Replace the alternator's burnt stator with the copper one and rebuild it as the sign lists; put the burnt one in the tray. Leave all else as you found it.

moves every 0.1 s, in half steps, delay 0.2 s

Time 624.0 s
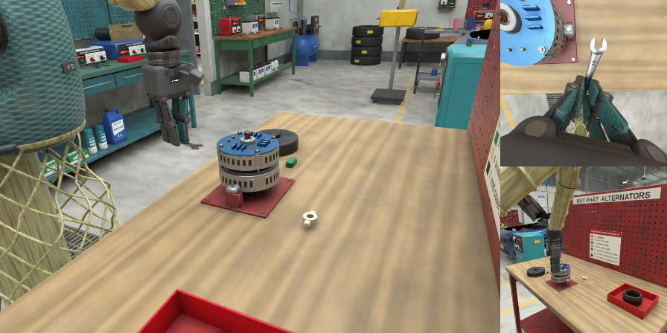C525 R451562423500600501431501427010e386422366

R456554413499474501500e451542441
R457560414497474500500e455544446
R457562414497476500500e458544451
R457562417497476500500e455544454
R457560417497476500500e455542460
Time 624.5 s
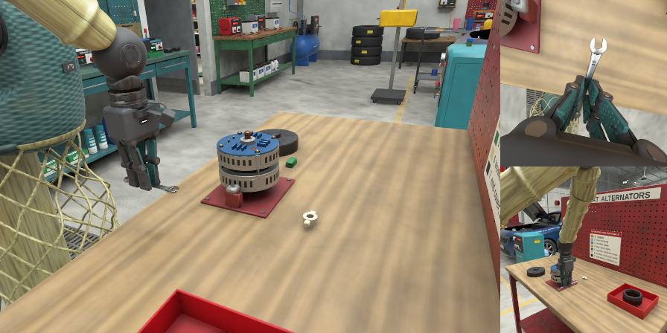C525 R437578397500600501453501412010e368436345

R459560416499476501500e455540463
R460558420499478501500e458536468
R462554427497480500500e466532475
R475546448497486500500e483524483
R487536473497492500500e501520490
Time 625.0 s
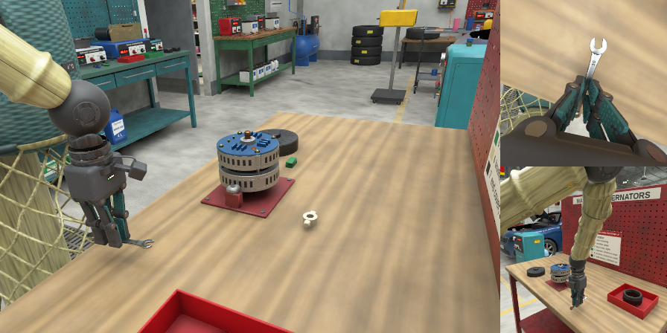C525 R426594376500600501473501404010e356448335

R496528493
R500520500
R500510500500500500500
hold
hold
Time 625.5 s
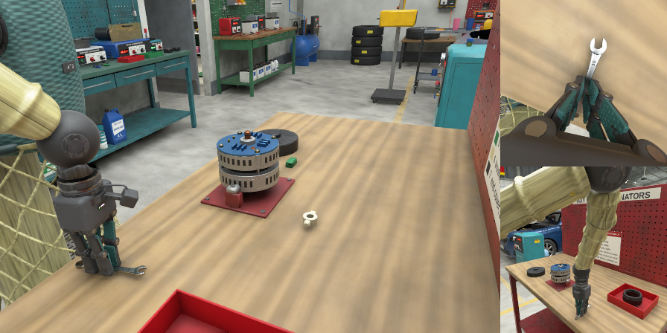C525 R425601373499600500477500403010e357452333

hold
R500502500499500499513
hold
hold
hold
R503490503
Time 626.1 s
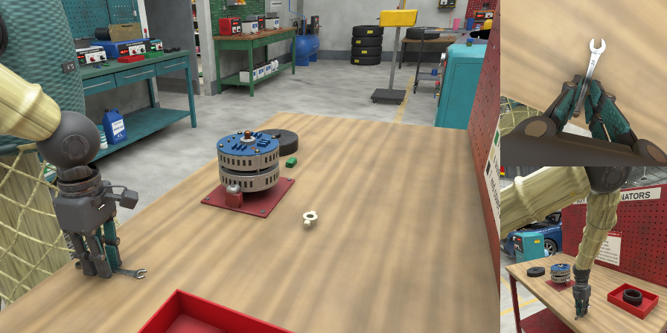C525 R425601372500600500477500403023e357452333

R506468506
R517448519e492472511
R535436542500502500500e507472515
R552436558500504500530e532470525
R563440570500504500500e550468532
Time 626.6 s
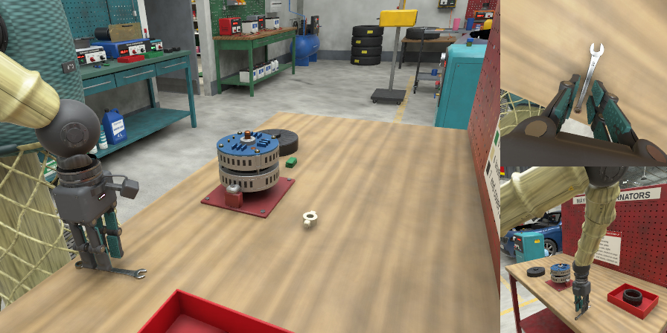C525 R427593375500600500477500403023e357446335

R566446575501504501500e560470536
R566446575501504501500e563470538
R568446577501506499500e562470543
R569446575501506499500e557470544
R569446575501504499500e556472546
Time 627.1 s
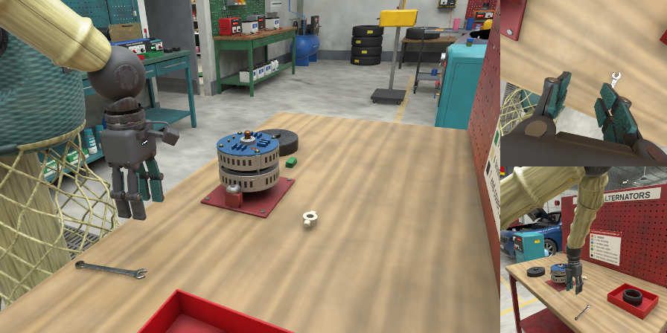C525 R444578394499600499473499404053e373437346

R568446574501504499500e553474549
R568448574501504499500e555476550
R571452577501504499500e559478554
R571462579501504499500e563484558
R574470582500506500500e568490562
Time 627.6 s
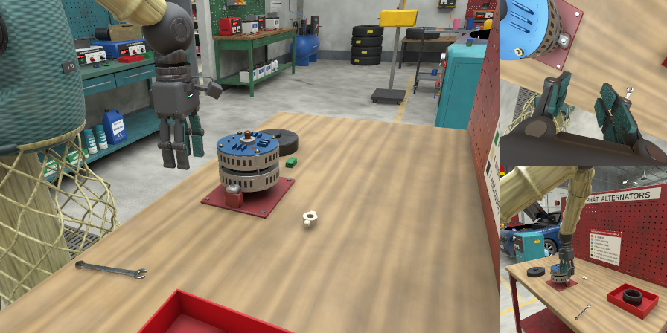C525 R463563414500600499468499405053e389430360

R576480582500506500500
R576488582501504499500
R574496582501504499500e570508565
R575498584501506499500
R576502582501506499500
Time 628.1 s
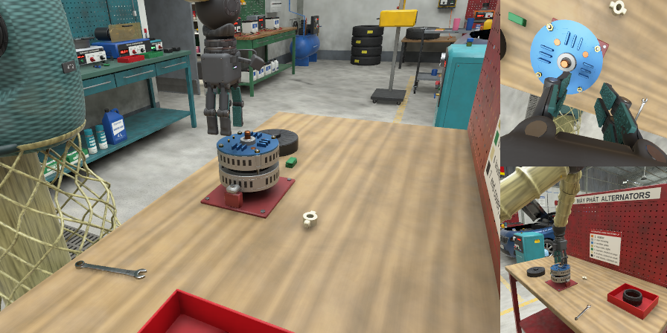C525 R483557436499600499464499407053e409428379

R576506582501504499500e566522570
R576512582501504499500e566530567
R574522579501504499500e566534570
R569540572501504499500e565542571
R562562565500504497500e563552567
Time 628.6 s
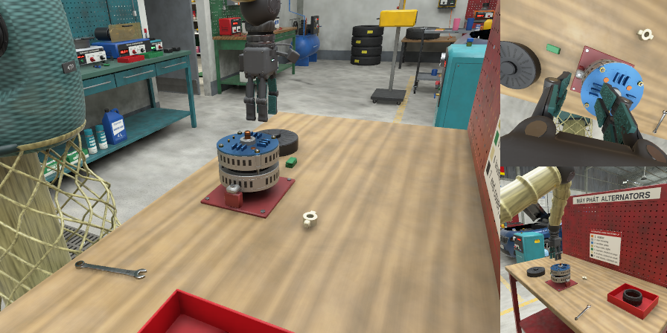C525 R504559458499600500460499409053e427435399

R552578556500504497500e559560560
R543586544e553562551
R532580531501502499500e543558539
R519562518e529542525
R507536507500502497500e514522511
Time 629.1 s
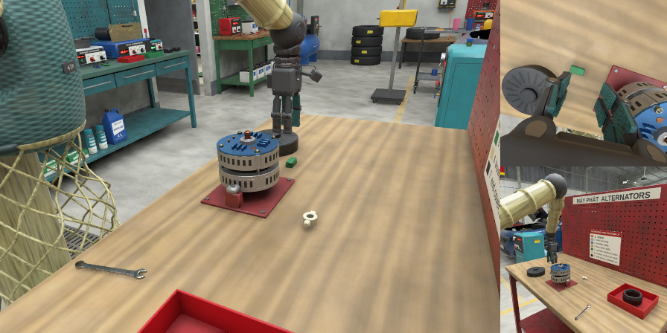C525 R517575473499600500457499410053e441448413

R503514500
hold
hold
hold
hold
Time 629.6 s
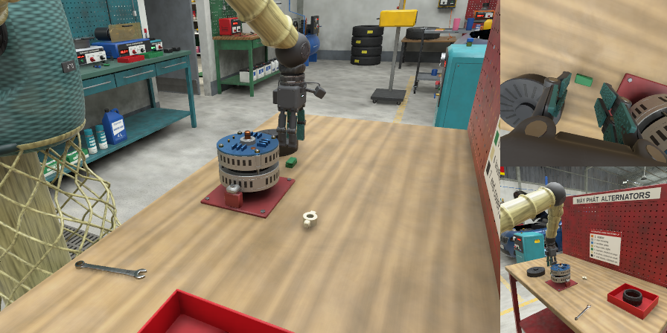C525 R520585475500600500456500410053e445454417

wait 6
R499500499
hold
hold
hold
R500514500
R500530500
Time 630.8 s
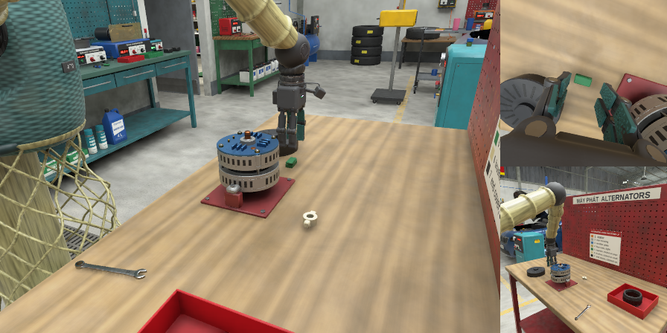C525 R520585475500600500456500410053e445454416

R500548500
R501556499
R500552500e514534505
R499536501e510526501
R499524501
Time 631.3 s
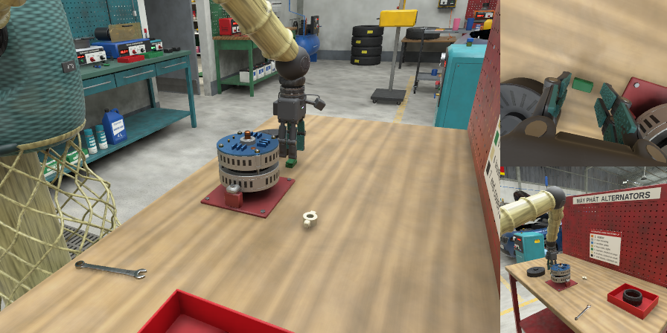C525 R520595475500600500456500410053e448461418

R500518500
R501510501
hold
hold
R497498500500500500470
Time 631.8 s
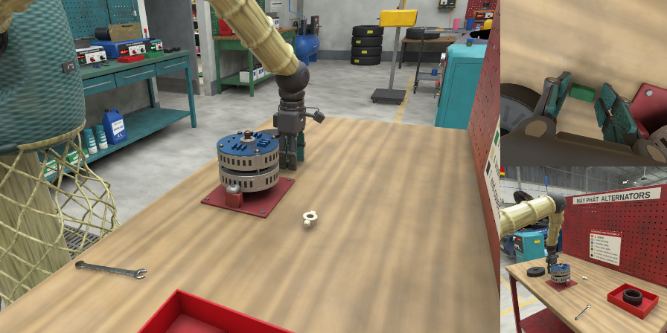C525 R520601475500600500456500410053e449464419

hold
R500500500
hold
hold
hold
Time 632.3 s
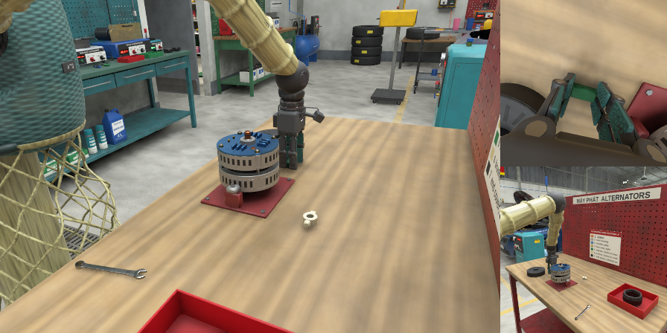C525 R520601475500600500456500410039e449464419

R500478500
R499452499
R493422496e476452482
R484404490e467440474
R476396479e457430464
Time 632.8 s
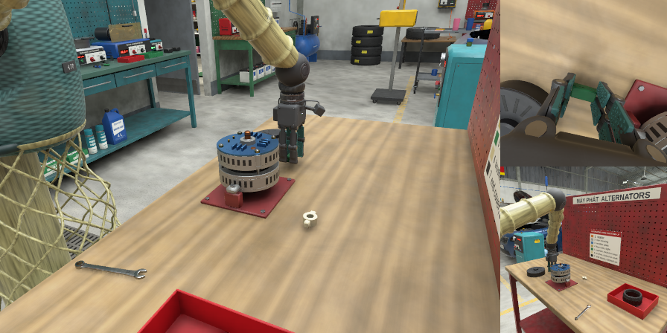C525 R520594475500600500456500410039e448460418

R466398470e450428457
R454404464e445432450
R447412457e440434447
R435430446e437440442
R424452435e434450436
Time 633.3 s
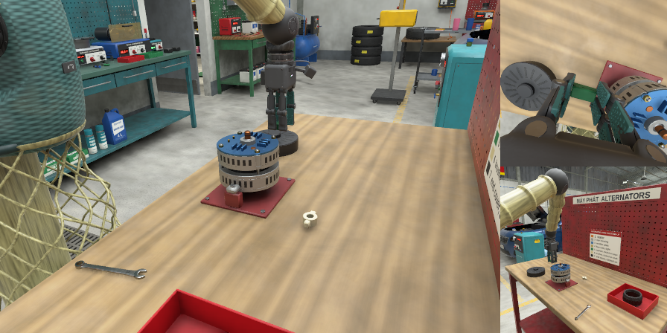C525 R510565466501600500456501410039e432438405

R420468431e431458433
R417478431e431466433
R420486434e435472438
R428494442e444480449
R451506458e464490465
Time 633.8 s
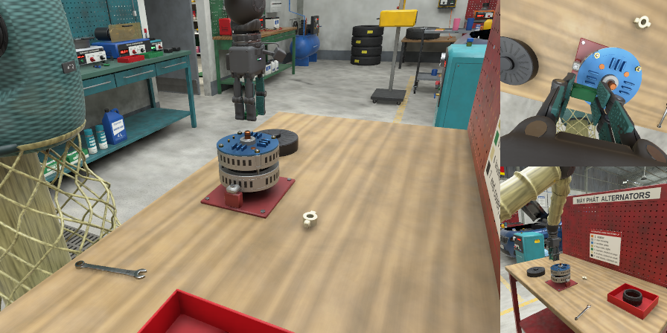C525 R488556449501600501456501410039e414427388

R471514475e484500482
R487512490
hold
hold
hold
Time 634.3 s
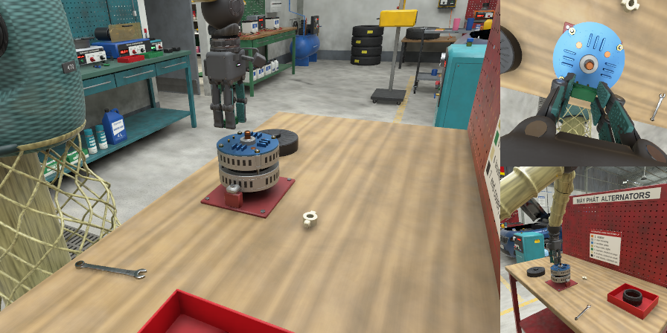C525 R481558442500600500456500410039e408425383

hold
hold
hold
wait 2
R500518503
R500536503
